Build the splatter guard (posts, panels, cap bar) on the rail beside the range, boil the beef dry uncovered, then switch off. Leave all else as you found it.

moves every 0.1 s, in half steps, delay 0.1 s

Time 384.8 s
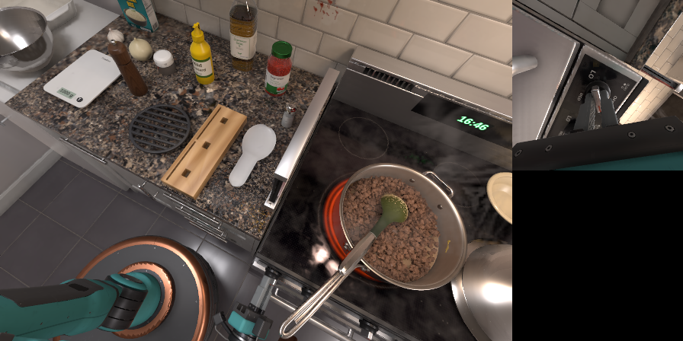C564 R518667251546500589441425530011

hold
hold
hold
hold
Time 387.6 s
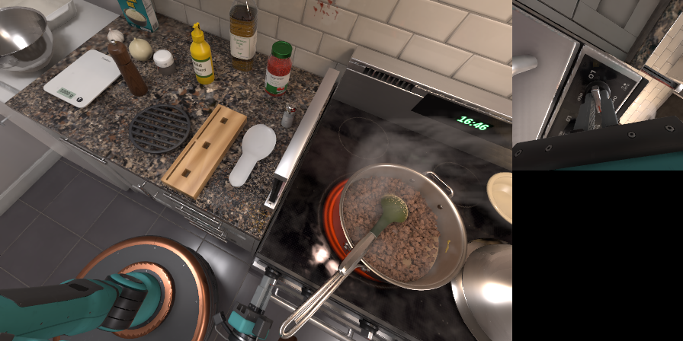C564 R518667251546500589441425530011

hold
hold
hold
hold
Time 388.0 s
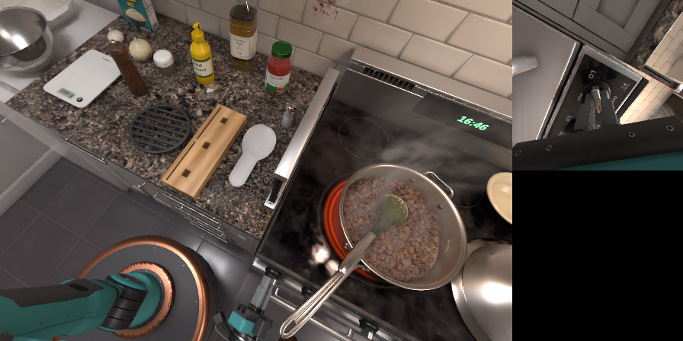C564 R518667251546500589441425530011

hold
hold
hold
hold
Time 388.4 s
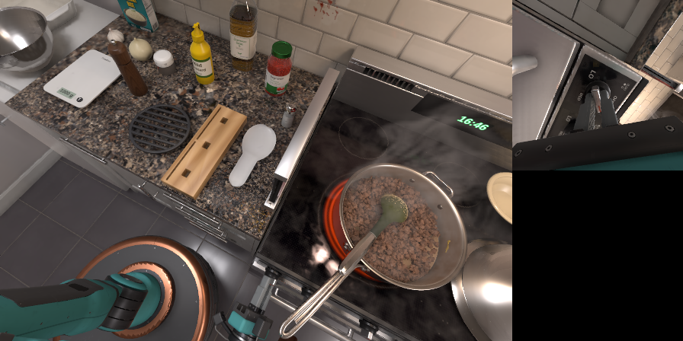C564 R518667251546500589441425530011

hold
hold
hold
hold
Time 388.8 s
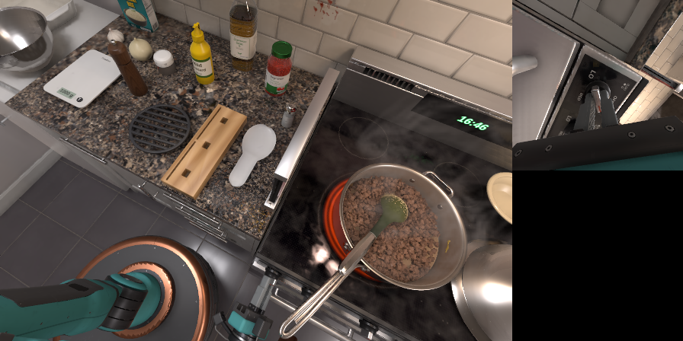C564 R518667251546500589441425530011

hold
hold
hold
hold
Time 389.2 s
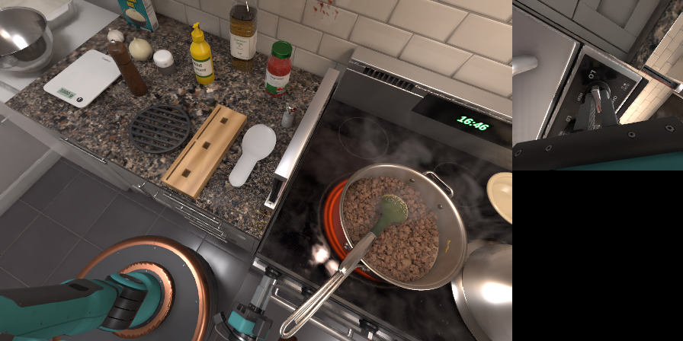C564 R518667251546500589441425530011

hold
hold
hold
hold
